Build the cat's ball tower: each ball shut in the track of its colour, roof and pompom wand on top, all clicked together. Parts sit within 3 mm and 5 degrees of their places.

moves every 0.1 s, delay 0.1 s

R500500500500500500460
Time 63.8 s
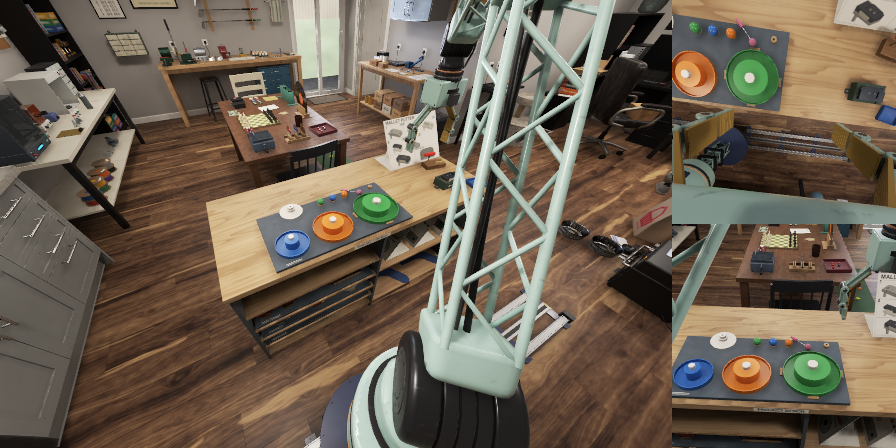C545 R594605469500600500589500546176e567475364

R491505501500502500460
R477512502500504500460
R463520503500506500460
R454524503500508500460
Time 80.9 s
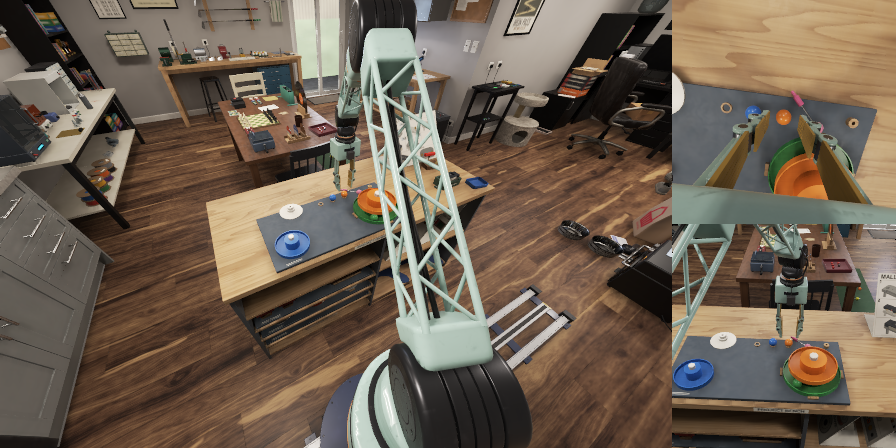C545 R512670495500600500589500546058e524515402

R500520500500500500464
R500510500
hold
R500501500
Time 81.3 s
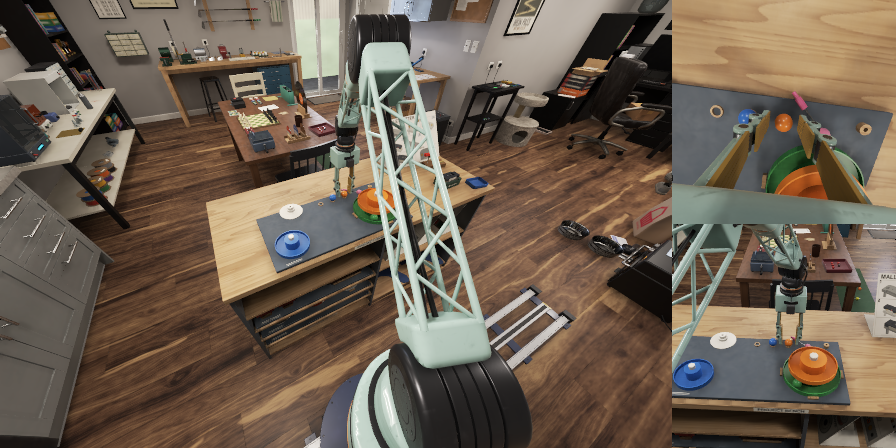C545 R512680495500600499589500546051e523520405

hold
hold
hold
hold
hold
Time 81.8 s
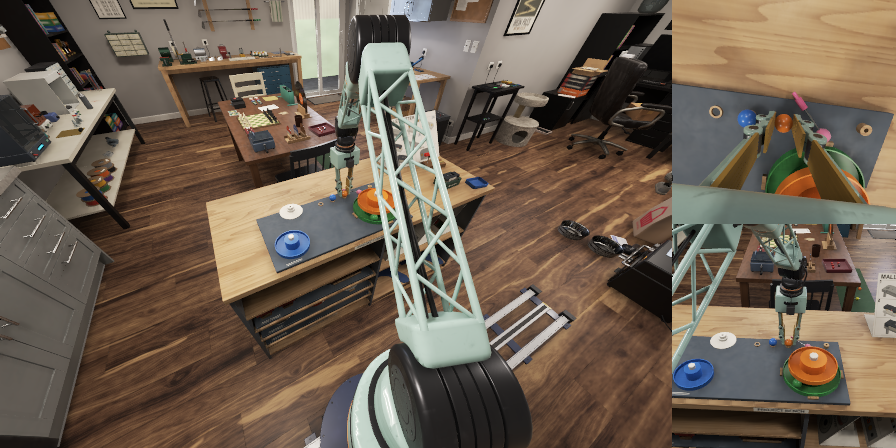C545 R512680495500600500589500546034e523520405

R501485499
R504470496
R513457488
R522458481
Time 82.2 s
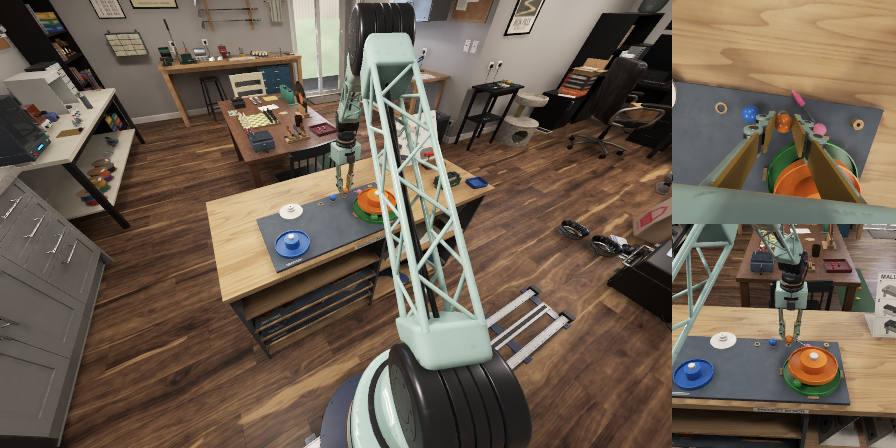C545 R513672494500600501589499546034e524516403

R531462474
R537468470
R540478467498500500500
R542482465
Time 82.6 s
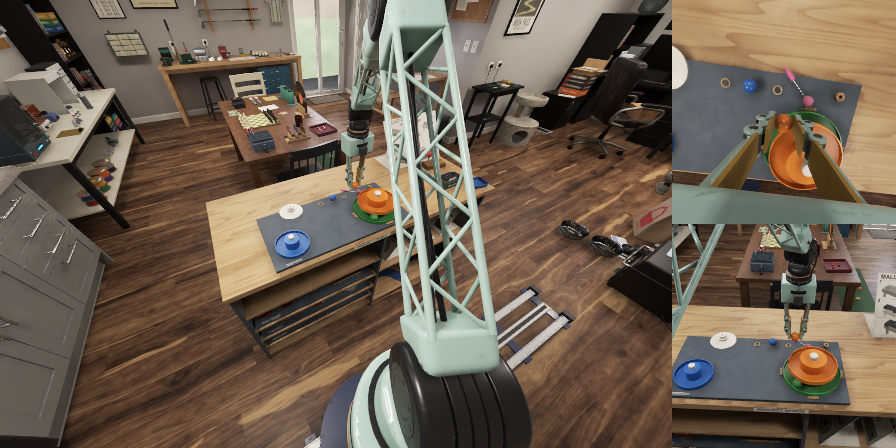C545 R526657483500600502589499546034e531499391

R543485464
R544486464
R544491464
R543497464
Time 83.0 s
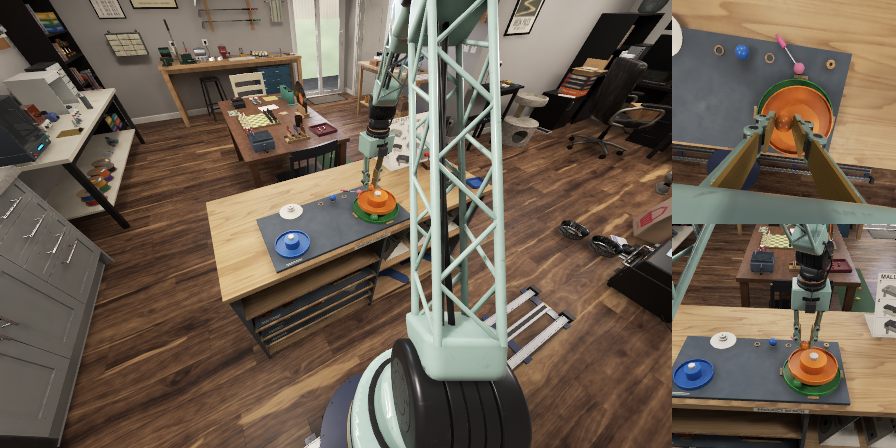C545 R543651468499600502589500546034e542487381

R539512467
R533526473
R521537484
R509537493
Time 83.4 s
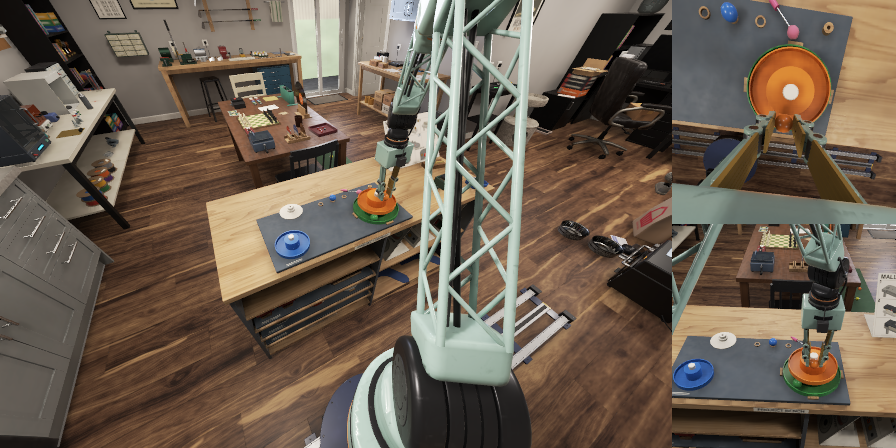C545 R558657455499600501589501546034e551483376

R502529498
R500520499
R500509500
hold
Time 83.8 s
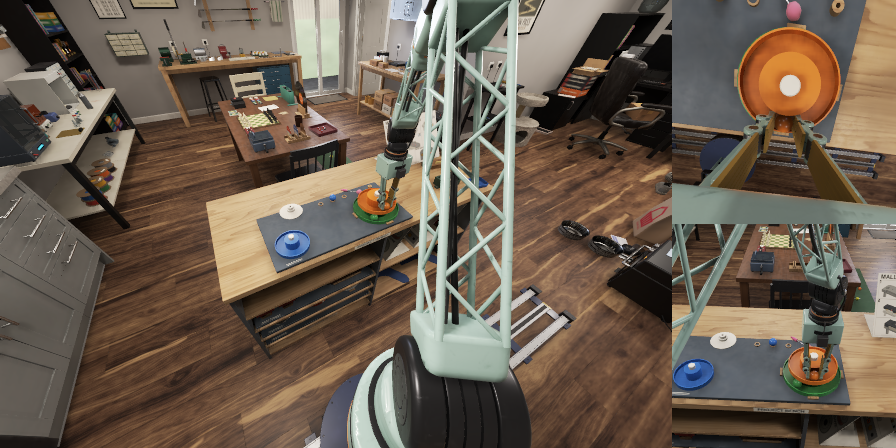C545 R559668454500600500589500546034e553490383

hold
R500499500500500500512
R500500500
hold
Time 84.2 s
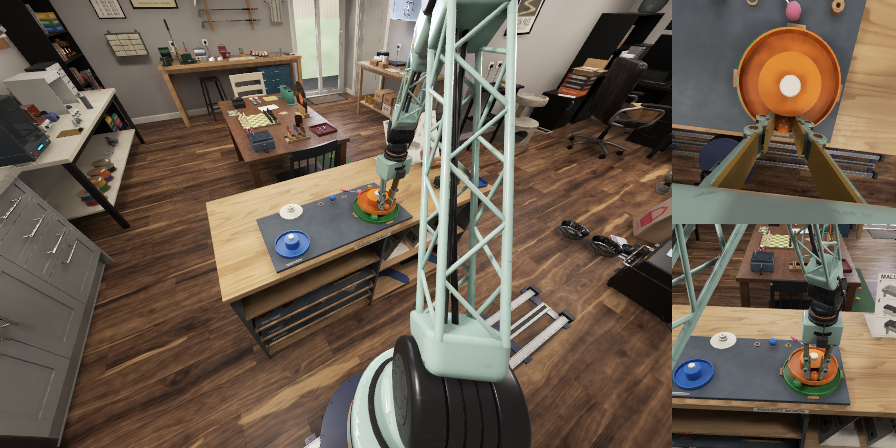C545 R559668454500600500589500546034e553490383

hold
hold
hold
R499485500
R496471498500500500538
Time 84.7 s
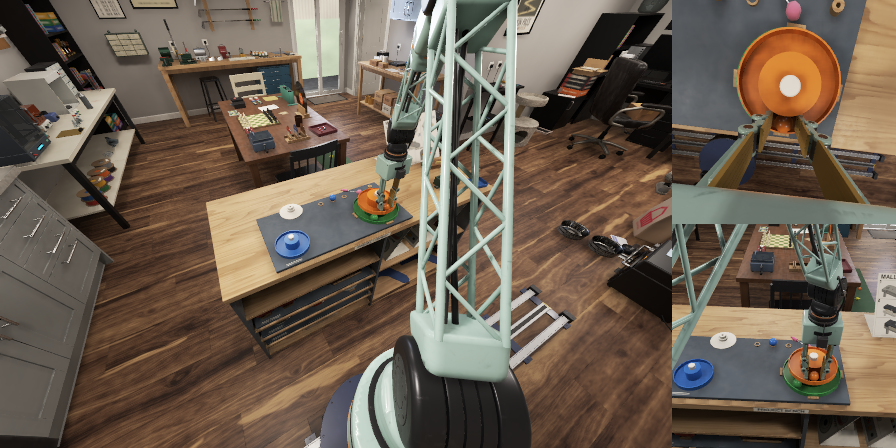C545 R559668454500600500589500546046e553490383

R480467491
R463477484
R450489479
R448495476
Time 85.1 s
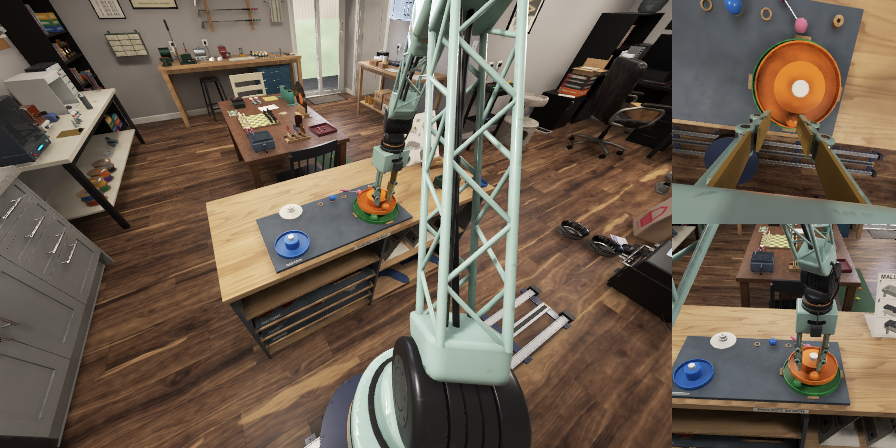C545 R552657451500600501589500546059e548482375

R448500477
R448502477
R448503477
R447504477
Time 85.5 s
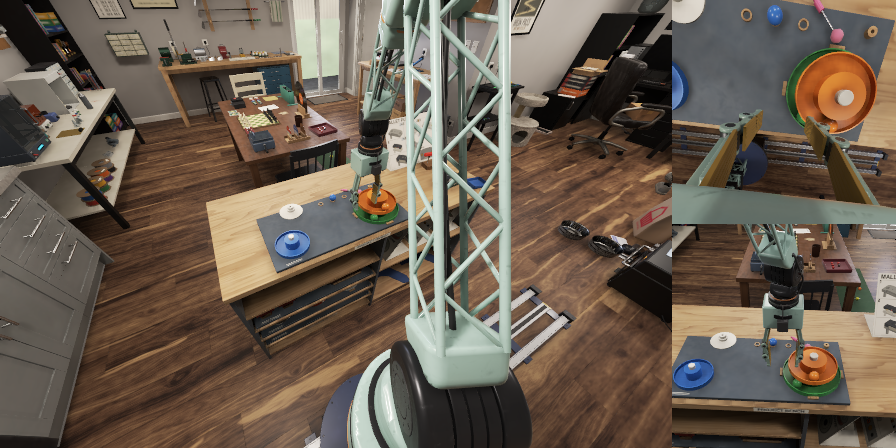C545 R533656443501600501589498546084e534477370

R447502477
R447502477
R447503477
R448504476
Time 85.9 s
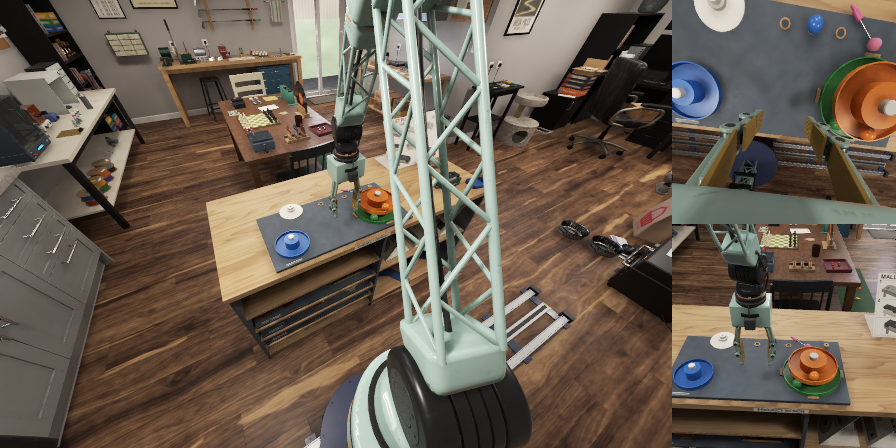C545 R511657433502600501589498546084e520475366

R448504477
R448503477
R447503477
R448504477
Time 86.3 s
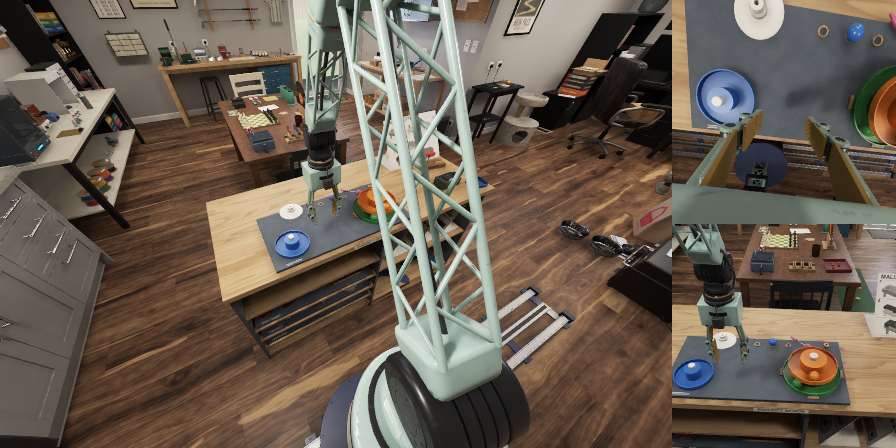C545 R486658422502600501589498546084e507475361

R450505479
R454505480
R460504483
R466505485
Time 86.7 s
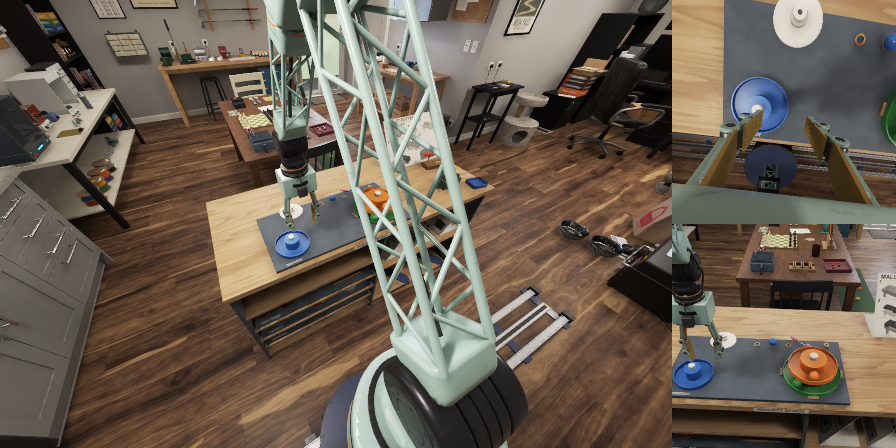C545 R466660413502600501589498546084e494476357

R475506489
R482507493
R491506496
R497505499
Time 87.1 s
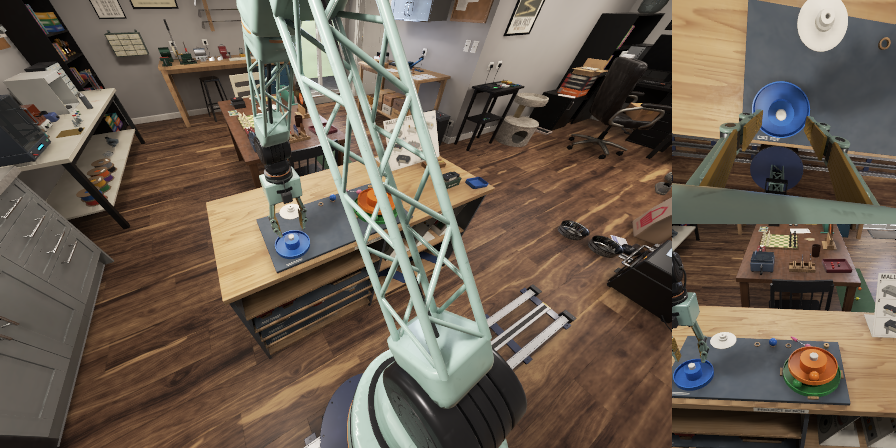C545 R455662409501600500589498546084e486478355

R500503500
hold
hold
hold
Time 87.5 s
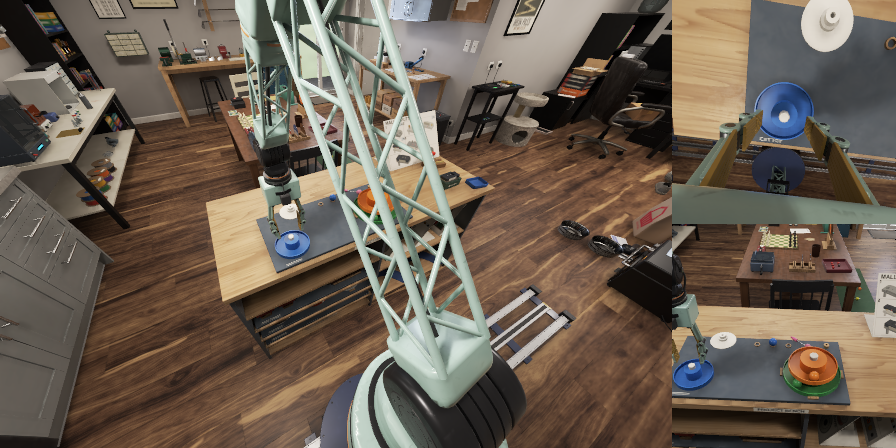C545 R454663408500600500589500546084e486478356

R500513500
R500526500
R500534501
R500530500
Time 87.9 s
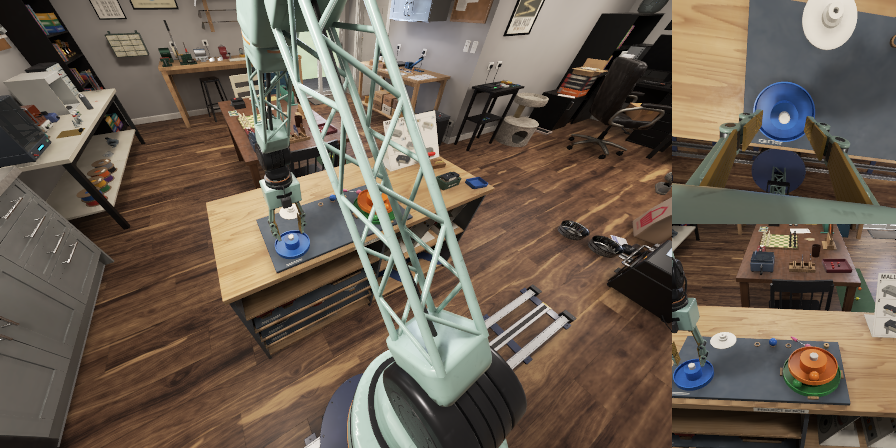C545 R454669408500600500589500546084e484482359

R500523500
R500516500501500500464
R500508500
R500503499
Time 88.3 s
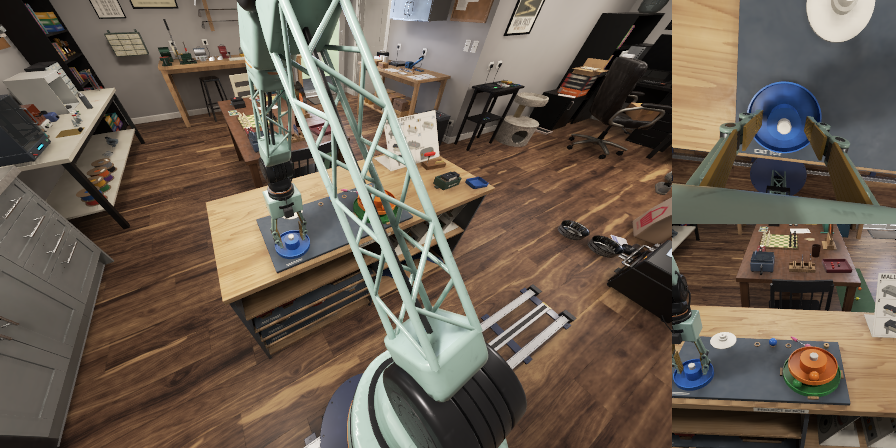C545 R454679408501600500589500546084e480488365

hold
hold
hold
hold
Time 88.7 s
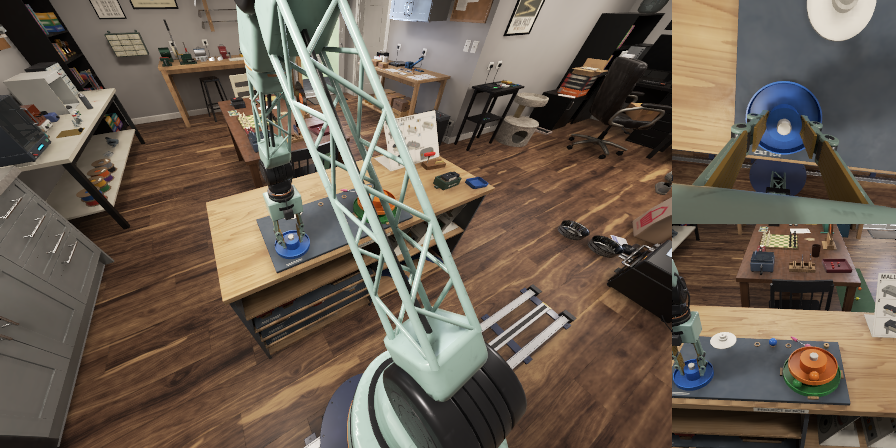C545 R454680408500600500589499546061e480489365

hold
hold
R505487504
R512474508
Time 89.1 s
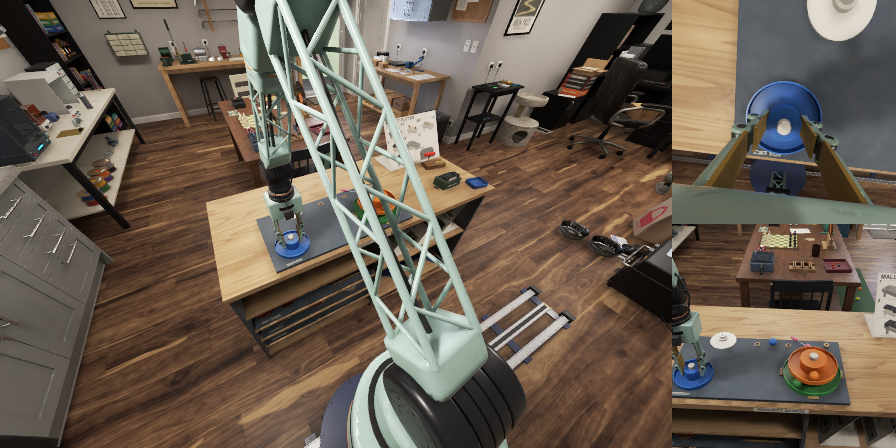C545 R454680408501600500589499546060e480489365

R526468516
R538474523
R546480529499500500500
R548484530
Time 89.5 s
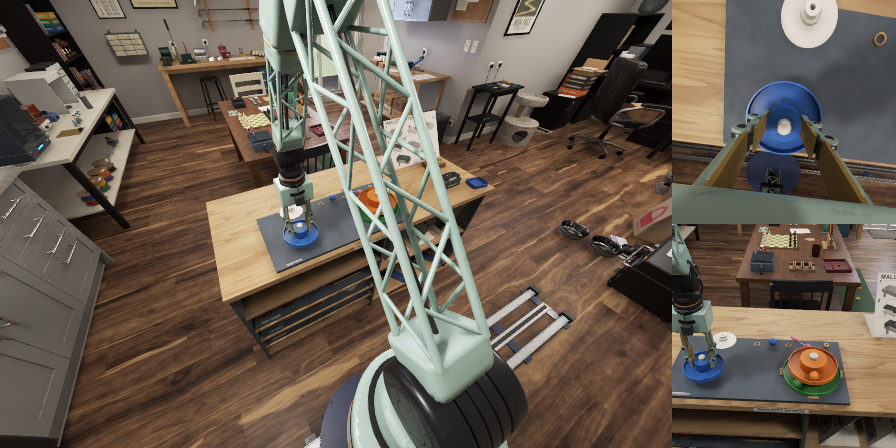C545 R466668416500600500589500546060e490482362

R549487530
R548488530
R548488530
R548488531
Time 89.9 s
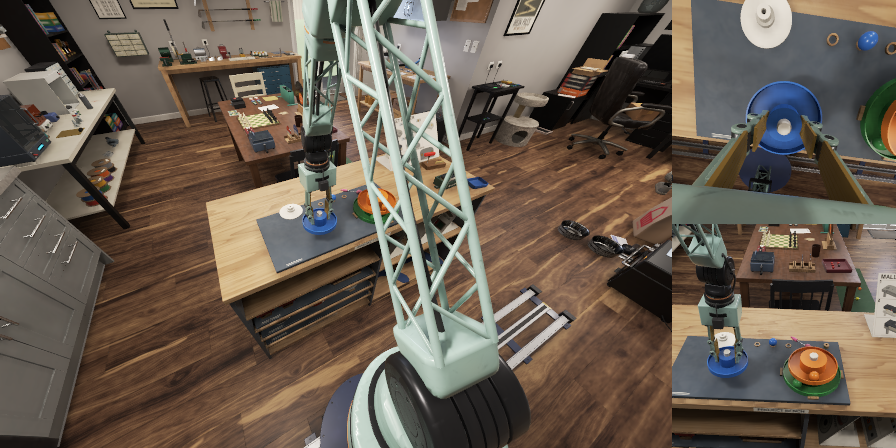C545 R486662428498600499589502546060e506479367

R549488531
R549488530
R548489530
R548489530
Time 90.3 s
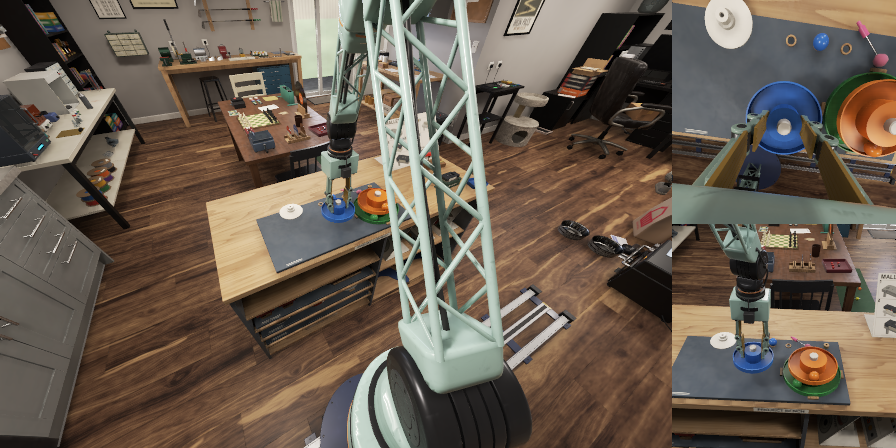C545 R506657441499600499589502546060e520479370

R548489530
R549488531
R549488531
R548489531
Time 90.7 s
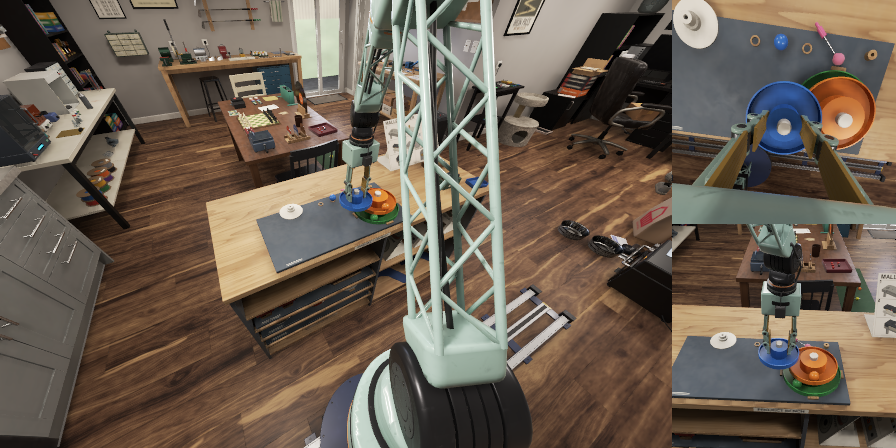C545 R524653452499600499589502546060e532481374

R547492530
R544496528
R537501524
R529506519
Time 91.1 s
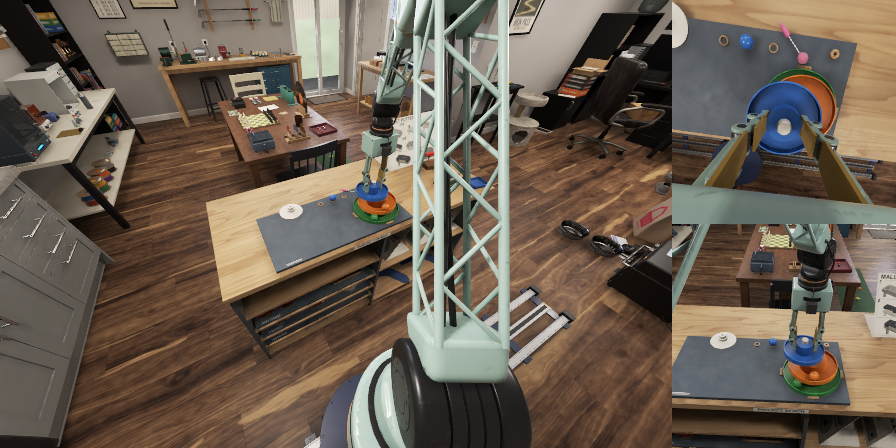C545 R543649464499600499589502546060e543485378

R517510511
R507511505
R501507501
hold
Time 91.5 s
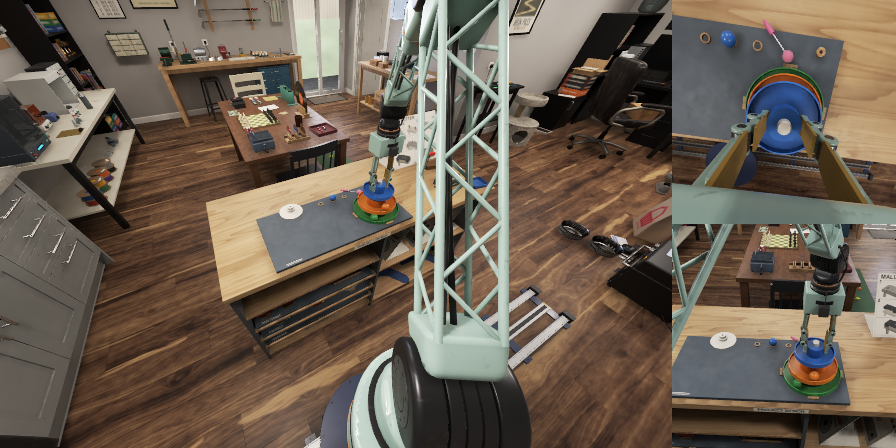C545 R552652469499600499589501546060e548489382

hold
hold
R500503500
R500505500
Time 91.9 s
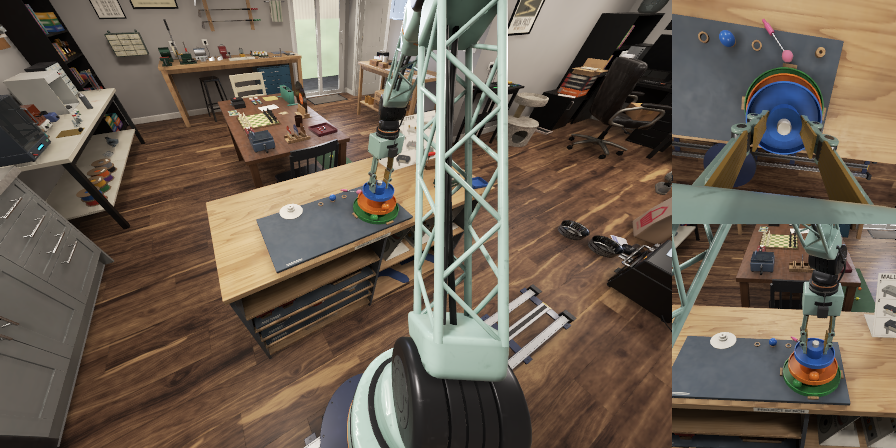C545 R552653469500600500589500546060e547489382

R500508500
R500509500
R500510500
R500509500
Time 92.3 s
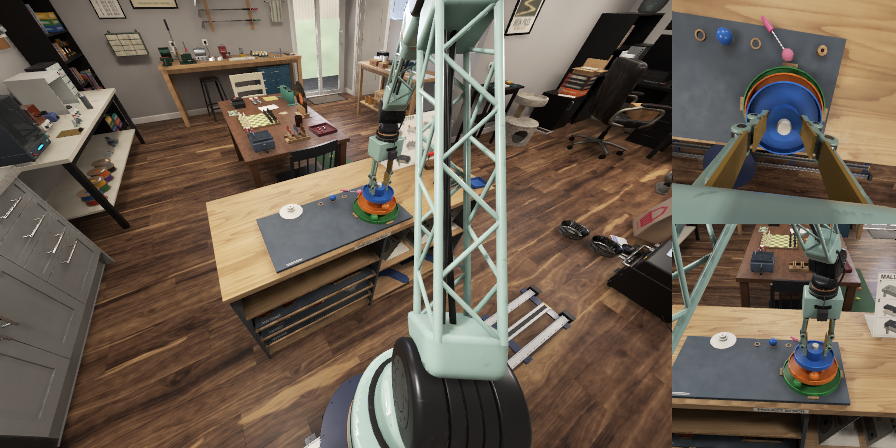C545 R552656469500600500589500546060e547490384

R500508500
R500509500
R500511500500500500500
R500512500
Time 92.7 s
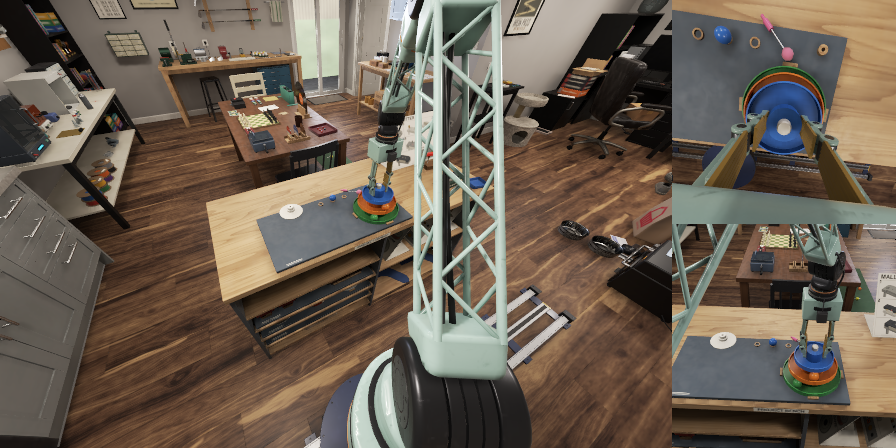C545 R552658470500600500589500546060e547491385

R500508500
R500504500
R500501500
R500498500
R500497500
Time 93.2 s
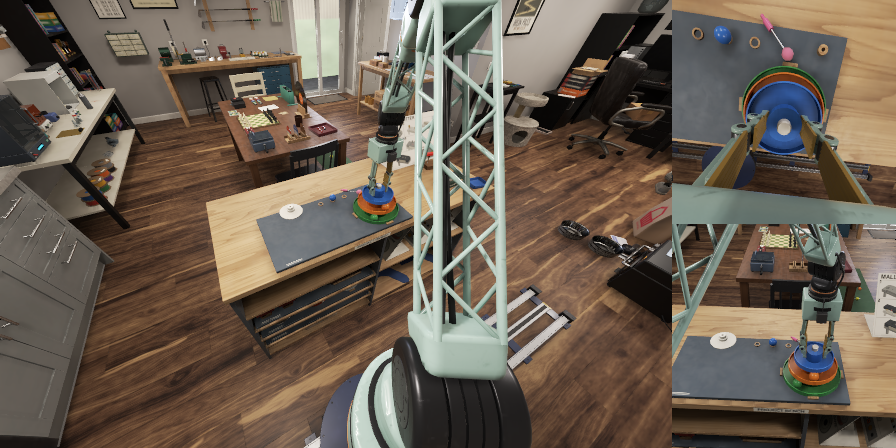C545 R552658469500600500589499546060e547491384

hold
hold
hold
R500500500
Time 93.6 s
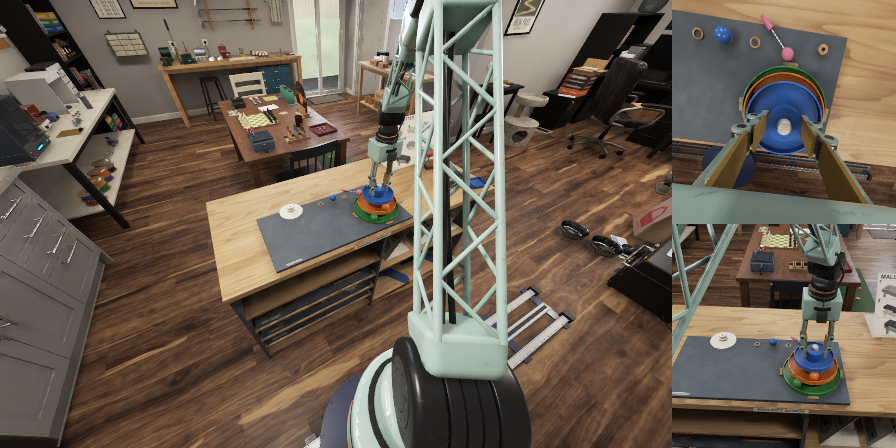C545 R552658469500600500589499546060e547491384

R500502500500500500517
hold
hold
hold
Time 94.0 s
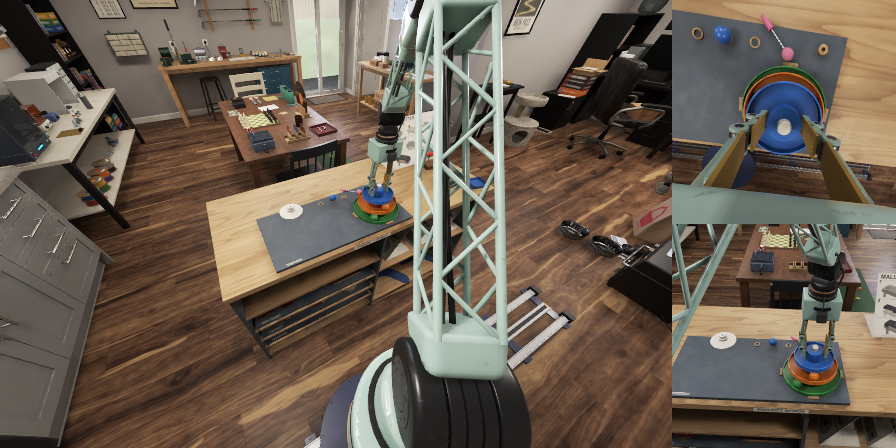C545 R552658469500600500589500546072e547491385

hold
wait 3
R500485500500499500500
R497470501500497500480
R486461504500492500500
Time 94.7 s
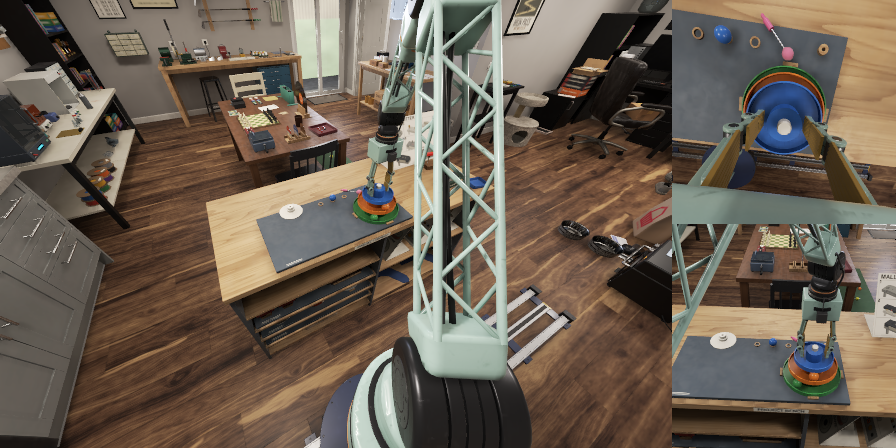C545 R552657469500600500588500547078e547490383

R472468508500488500500
R459486512499485500500
R451503514499484500500
R449520516499484500500
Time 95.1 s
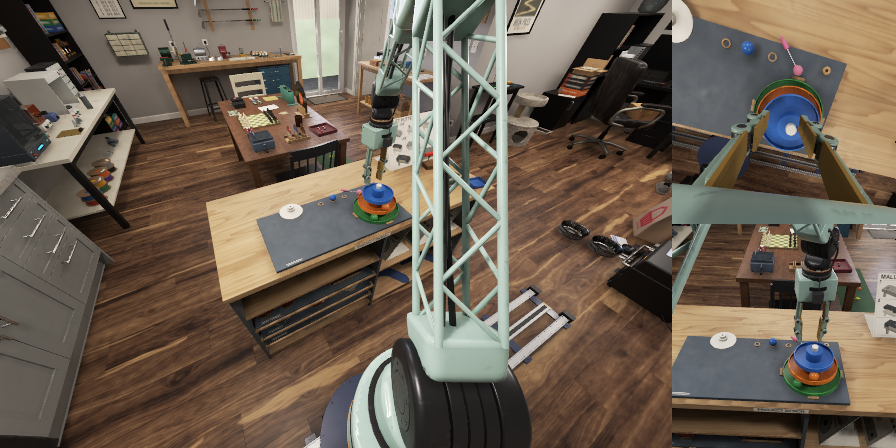C545 R544644472500600501582499557060e541485379

R450524515500484500500
R451526514501484501500
R451527514501484501500
R453527513501485501500
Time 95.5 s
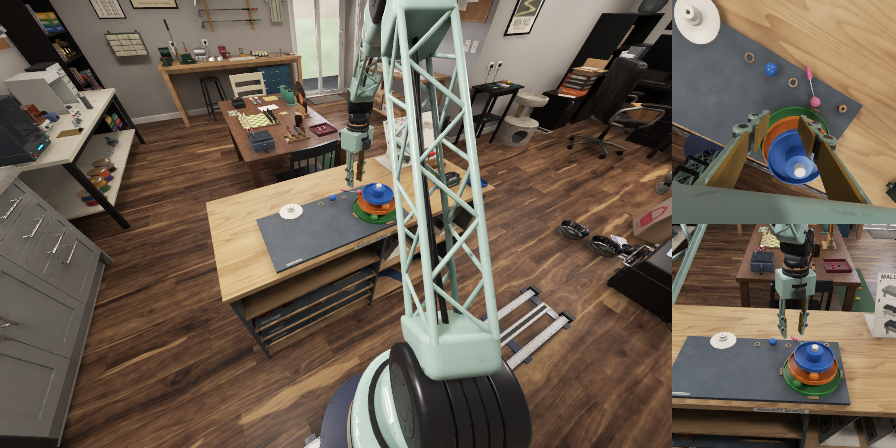C545 R521652479501600500564499576058e529494387

R456525513501486502500
R462523511501487502500
R468521509501489502500
R475518507501492501500
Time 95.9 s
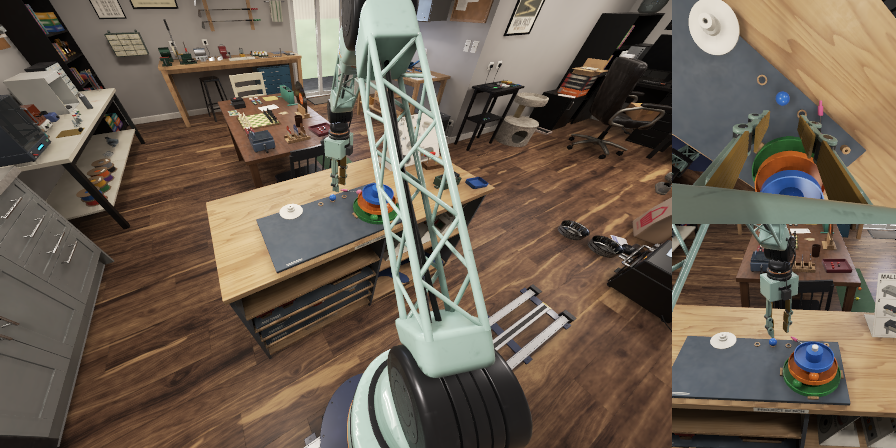C545 R503662484501600499547500588058e519504393

R483515505501494501500
R490511503501496501500
R497508501
hold
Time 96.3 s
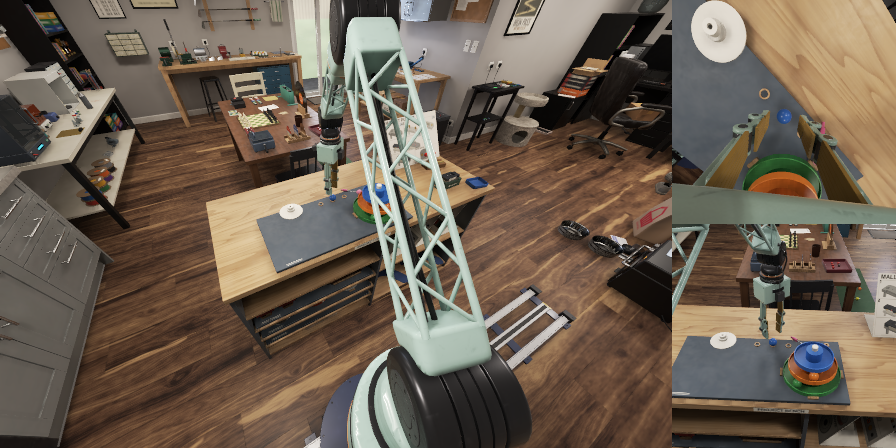C545 R495668486501600499539500592058e514510397

hold
hold
hold
R500514500
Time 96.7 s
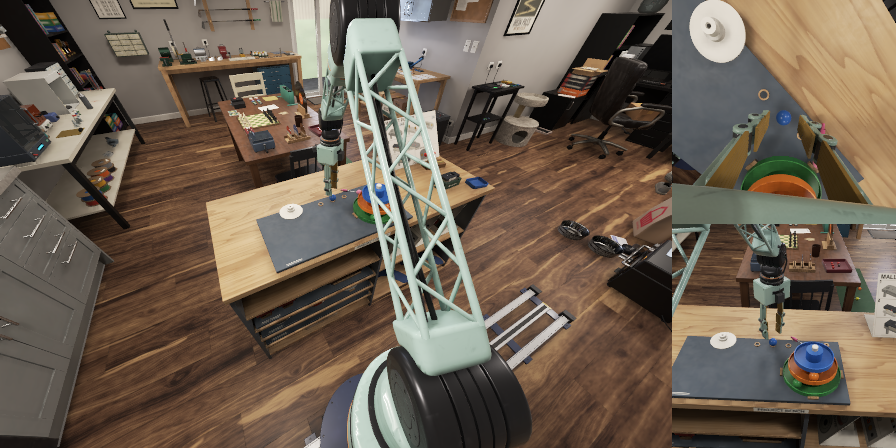C545 R495669486500600500539500592058e514510397

R500526500
R500530500
R500520500500500500464
R500510500
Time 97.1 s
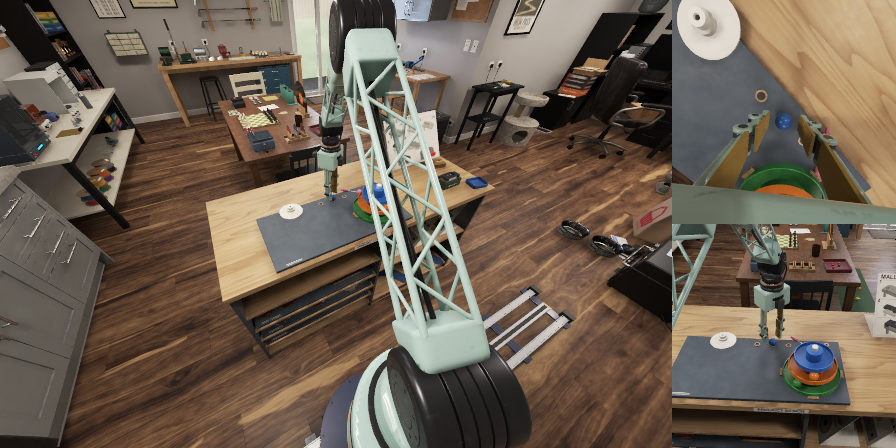C545 R495676486500600500539500592058e513515400

hold
hold
R500500500
hold
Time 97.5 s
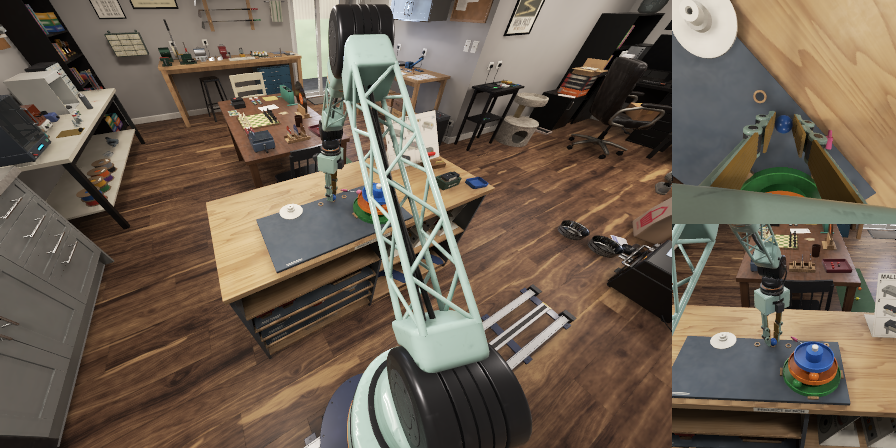C545 R495680486500600500539500592034e513516401

hold
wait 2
R506487498
R514474495
R527464491
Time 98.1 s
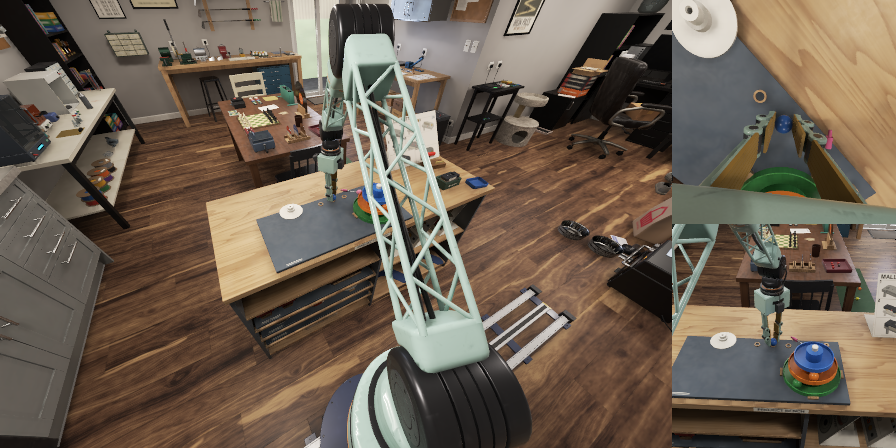C545 R496679486501600500539500592034e514515400

R537466488
R544467486
R546466486
R545468486
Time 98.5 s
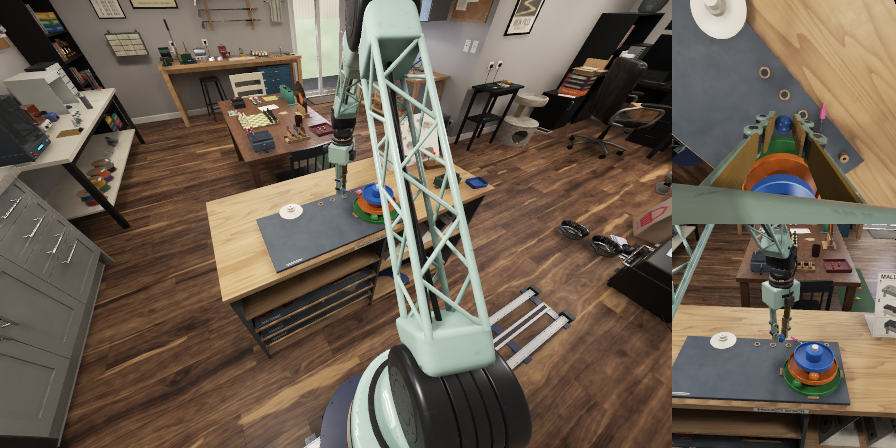C545 R508666482500600501538499592034e523502393

R545469486
R546469485
R547468486
R546469486
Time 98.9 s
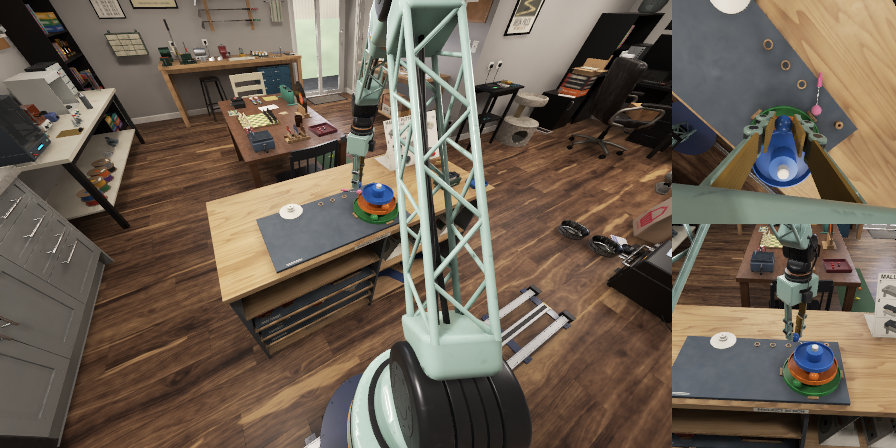C545 R529651476499600501539499592034e535491384

R547471486
R549477485
R550488484
R542511487
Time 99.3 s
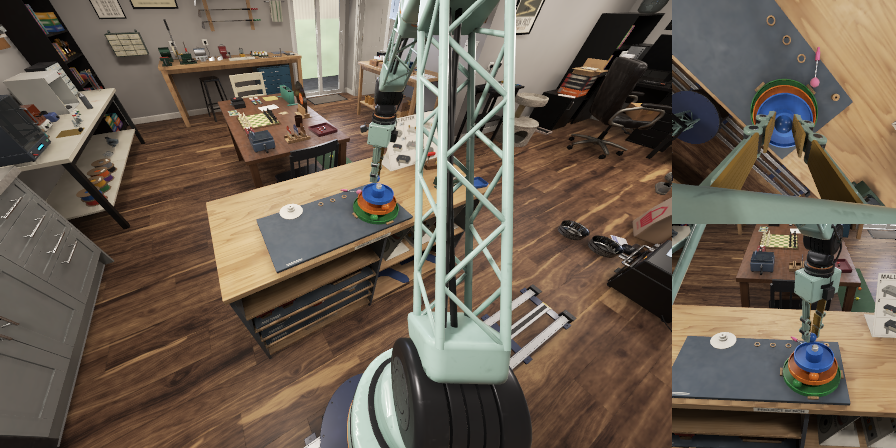C545 R548639470499600501539499592034e546482376

R531532491499500499500
R517542495
R506539498
R501529500
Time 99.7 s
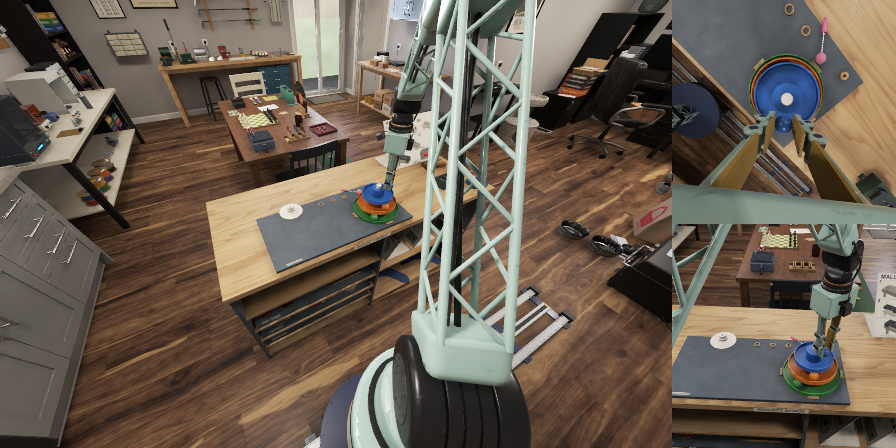C545 R562648465499600499538501592034e553485378

R500520500
R500508499
hold
hold
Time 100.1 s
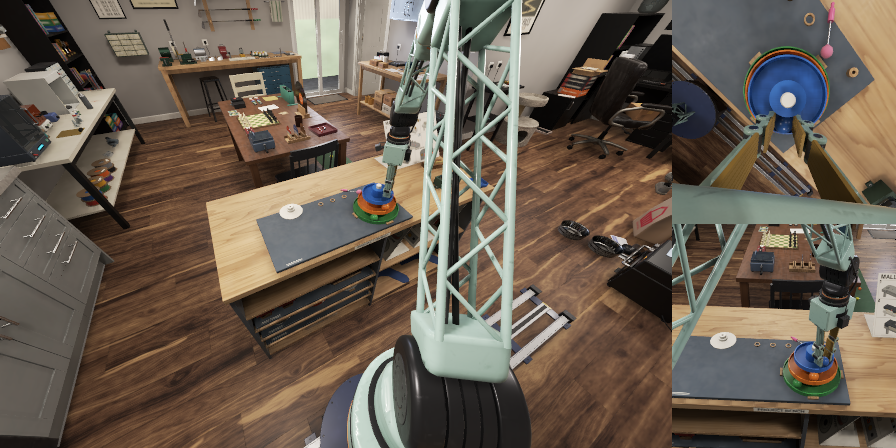C545 R562657465500600500538500592034e554489382

hold
R500500500500500500512
hold
hold
hold
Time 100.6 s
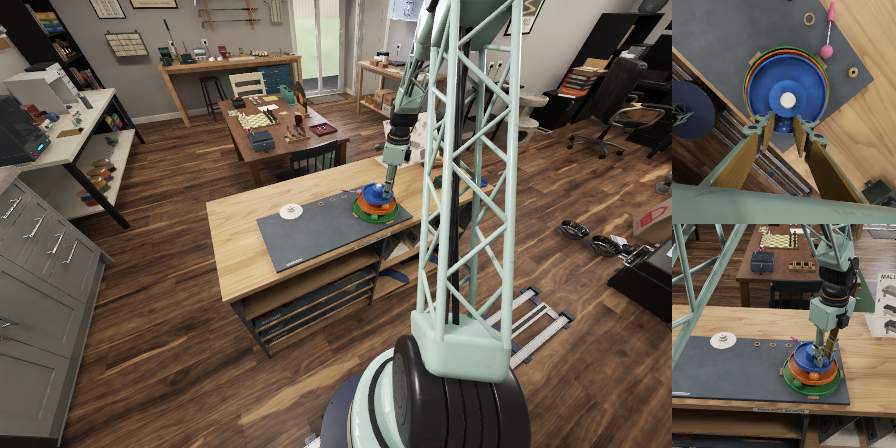C545 R562657465500600500538500592042e554489382

hold
hold
R500486500
R497470500500501500504
R486459500500504500500
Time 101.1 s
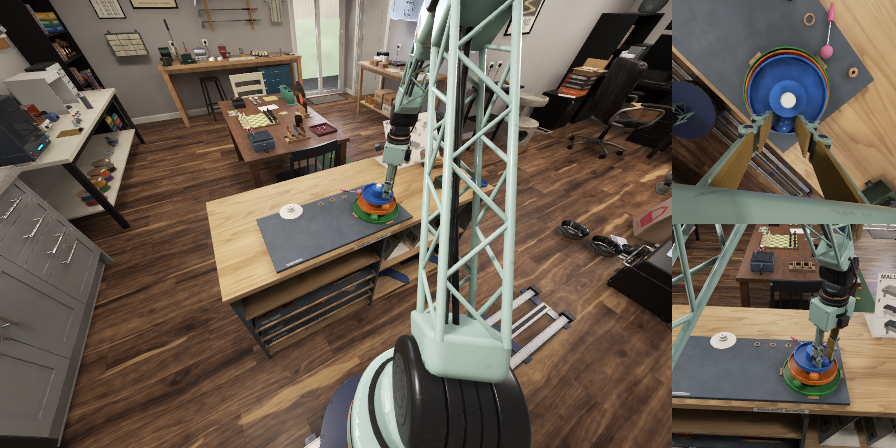C545 R562656465500600500538500592046e553488381

R473461500500507500500
R458476500499509500500
R448490498499509500500
R443505500499509500500
